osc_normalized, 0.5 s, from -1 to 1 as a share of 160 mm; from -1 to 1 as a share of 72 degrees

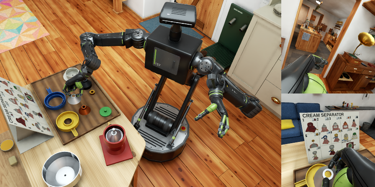R 540 -330 969, 45 22 -87, 46 -89 0, 14, tips 18 26 107, 17 65 108, 7 45 62, -10 42 56, -22 42 51. L 445 368 1141, 89 -20 -41, -30 -93 -20, 96, tips 15 12 123, 21 -106 124, 4 -106 125, -13 -107 122, -28 -104 102. Base. Camera 1061 377 1965, -57 -31 -76, -52 85 3

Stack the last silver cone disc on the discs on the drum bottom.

[0.119, 0.745, 0.111, -0.003, 0.001, 0.098, 1.00, 0.000, 0.000, 0.000, 0.000, 0.000, 0.000, 0.000, 0.000, 0.000, 0.000, 0.000, 0.000, 0.000, 0.000, 0.000, 0.003, 0.004, -0.002, 0.000, 0.000, 0.000, -1.00, 0.000, 0.000, 0.000, 0.000, 0.000, 0.000, 0.000, 0.000, 0.000, 0.000, 0.000, 0.000, 0.000, 0.000, 0.000, 0.000, 0.000, 0.000]
